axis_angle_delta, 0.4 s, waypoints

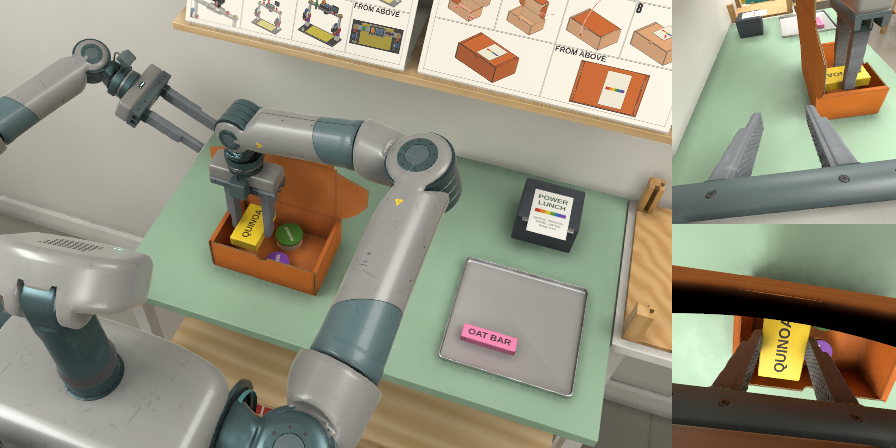R 556 49 75, -1 0 -100, -1 -100 0, 55. L 691 211 141, 0 -88 -47, -100 0 0, 57. Base. Camera -221 -387 1157, 60 20 -78, 34 -94 1

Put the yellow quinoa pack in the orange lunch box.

right position: -0.1 0.0 -5.6; rotation: 0.41 -0.91 0.09 0.1; gripper: 5.0
left position: 0.0 0.0 0.0; rotation: 0.91 0.31 -0.28 0.1
